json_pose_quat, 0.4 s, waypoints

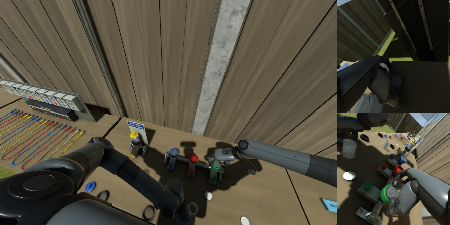R 479 -166 102, 0 3 -100, 0 100 3, 18, tips 17 22 108, 26 69 109, 6 45 65, -13 42 58. L 165 -27 14, -3 -2 -100, 70 71 -4, 30, tips 18 -15 108, 27 -78 109, 6 -44 75, -13 -40 66. Base. Camera 129 24 776, 70 21 -68, 29 -96 0
{"right": {"position": [0.479, -0.166, 0.102], "rotation": [0.002, 0.002, 1.000, 0.016], "gripper": 0.018, "thumb": [0.017, 0.022, 0.108], "index": [0.026, 0.069, 0.109], "middle": [0.006, 0.045, 0.065], "ring": [-0.013, 0.042, 0.058]}, "left": {"position": [0.165, -0.027, 0.014], "rotation": [0.012, -0.378, -0.926, 0.015], "gripper": 0.030, "thumb": [0.018, -0.015, 0.108], "index": [0.027, -0.078, 0.109], "middle": [0.006, -0.044, 0.075], "ring": [-0.013, -0.040, 0.066]}, "base": [0.000, 0.000, 0.000]}

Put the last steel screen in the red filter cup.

{"right": {"gripper": 0.003, "thumb": [0.017, 0.025, 0.106], "index": [0.026, 0.065, 0.107], "middle": [0.006, 0.045, 0.066], "ring": [-0.013, 0.041, 0.059]}, "left": {"position": [0.164, -0.027, 0.004], "rotation": [0.012, -0.379, -0.925, 0.015], "thumb": [0.018, -0.014, 0.108]}}
